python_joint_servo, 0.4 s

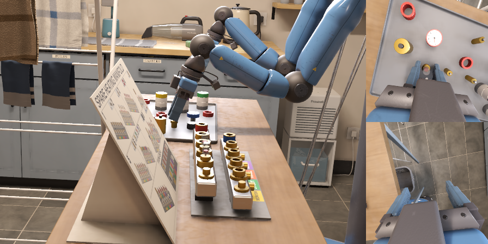R joints 17 12 119 6 -111 -13, 518 -323 953, 34 0 -94, 0 -100 0, 94. L joints 6 20 98 0 -97 0, 609 271 904, 34 4 -94, 10 -99 -1, 34. Torso joints 667. Base. Camera 576 1924 1338, 0 -96 -27, -100 -2 5
right.servo_j([0.288, 0.211, 2.069, 0.105, -1.942, -0.233])
right.gripper.move(0.094)
left.servo_j([0.102, 0.341, 1.706, -0.005, -1.700, -0.005])
left.gripper.move(0.034)
torso.move(0.667)
base.move(0.000, 0.000, 0.000)

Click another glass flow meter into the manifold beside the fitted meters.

left.gripper.move(0.000)
